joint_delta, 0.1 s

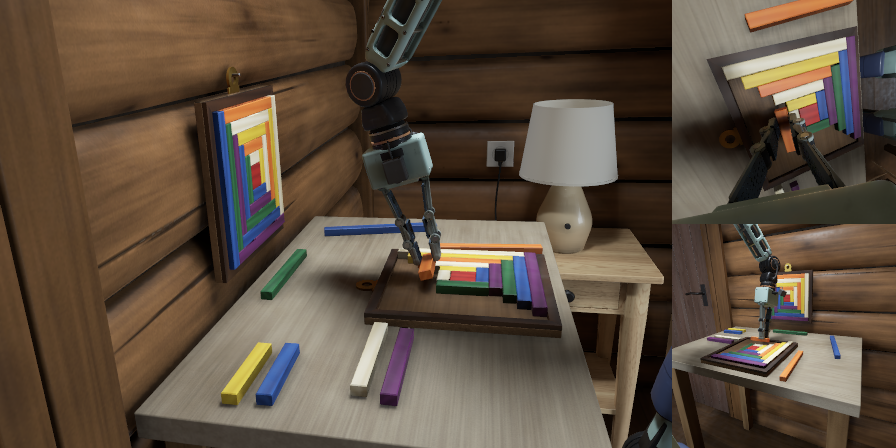R joints 0 53 -16 95 13 49 68, 466 -103 66, -28 0 -96, -96 -1 28, 19. Torso joints 443. Base. Camera 375 802 403, 24 -92 -30, -97 -24 -5

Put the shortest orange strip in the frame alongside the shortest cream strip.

R503514503497503489498494 B500500500
